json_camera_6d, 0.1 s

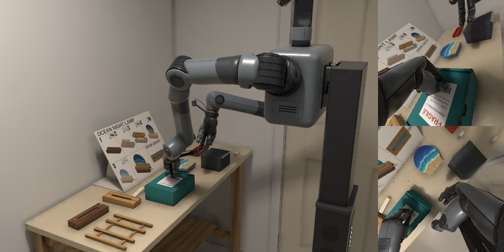R 51 86 1702, -38 78 -49, 22 59 78, 56, tips 16 11 123, 27 83 125, 6 83 125, -13 40 66. L -63 215 1645, 5 90 43, 27 41 -87, 0, tips 16 -45 122, 24 -52 125, 6 -48 123, -14 -42 57. Base. Camera 762, -2 -96 -29
{"right": {"position": [0.051, 0.086, 1.702], "rotation": [-0.896, -0.189, 0.402, 0.223, 0.591, 0.775], "gripper": 0.056, "thumb": [0.016, 0.011, 0.123], "index": [0.027, 0.083, 0.125], "middle": [0.006, 0.083, 0.125], "ring": [-0.013, 0.040, 0.066]}, "left": {"position": [-0.063, 0.215, 1.645], "rotation": [0.960, -0.165, 0.225, 0.274, 0.405, -0.872], "gripper": 0.000, "thumb": [0.016, -0.045, 0.122], "index": [0.024, -0.052, 0.125], "middle": [0.006, -0.048, 0.123], "ring": [-0.014, -0.042, 0.057]}, "base": [0.000, 0.000, 0.000]}

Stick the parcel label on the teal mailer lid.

{"right": {"position": [0.054, 0.082, 1.701], "rotation": [-0.897, -0.187, 0.400, 0.223, 0.591, 0.776], "gripper": 0.060, "thumb": [0.016, 0.009, 0.123], "index": [0.027, 0.085, 0.125], "middle": [0.006, 0.085, 0.125], "ring": [-0.013, 0.040, 0.066]}, "left": {"position": [-0.063, 0.219, 1.645], "rotation": [0.960, -0.165, 0.225, 0.274, 0.406, -0.872], "gripper": 0.000, "thumb": [0.019, -0.064, 0.113], "index": [0.023, -0.040, 0.120], "middle": [0.006, -0.041, 0.119], "ring": [-0.014, -0.043, 0.055]}, "base": [0.000, 0.000, 0.000]}
